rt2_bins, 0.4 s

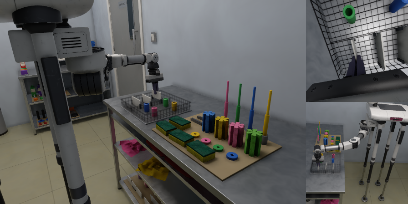R 750 386 70, 0 -13 -99, -100 0 0, 3. Base. Camera 66 -739 471, 47 81 -33, 85 -52 -5

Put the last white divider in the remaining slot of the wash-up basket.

0 129 127 117 134 129 128 255 128 128 128
